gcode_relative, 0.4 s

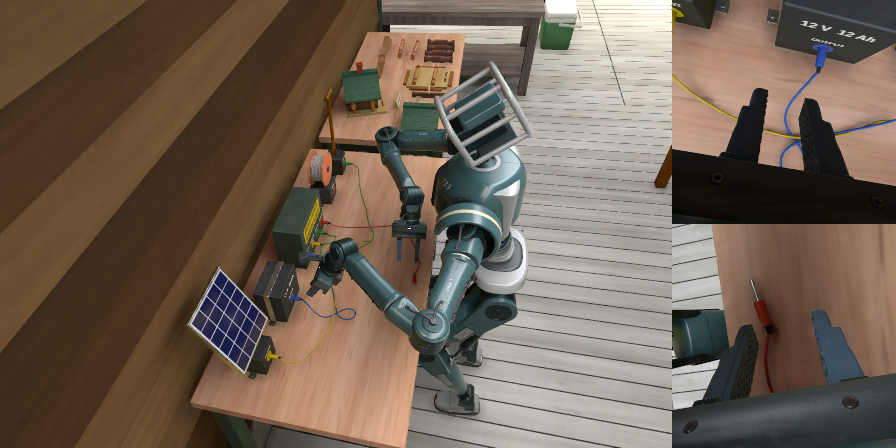R 224 109 80, -3 51 -86, 100 6 0, 44. L 465 365 184, 52 1 -86, 0 -100 -1, 27. Base. Camera 76 1189 1298, 24 -68 -69, -96 -25 -9

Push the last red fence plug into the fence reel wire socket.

T1 G91 G1 X-19.9 Y10.5 Z-8.2 A-0.6 B0.2 C6.7 S43.9
